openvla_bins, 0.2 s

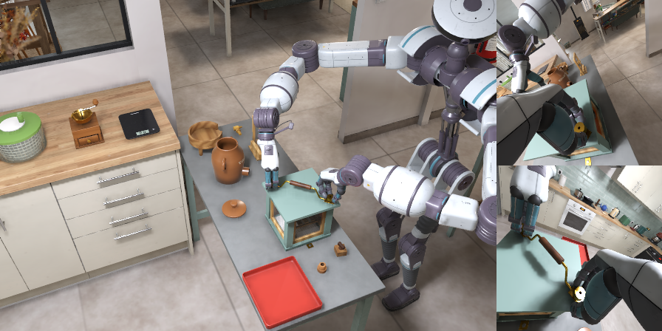R 93 57 1884, 2 74 67, -3 67 -74, 34, tips 21 31 153, 34 85 155, 9 86 154. L 318 117 1807, 2 76 65, 60 51 -62, 17, tips 22 -39 153, 34 -77 154, 9 -77 154. Base. Camera 1514, -1 -75 -66

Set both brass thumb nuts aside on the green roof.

128 128 128 130 164 159 74 128 128 128 128 128 128 128 128 128 128 128 127 127 93 98 6 128 128 128 128 128 128 128 128 128 128 128 128
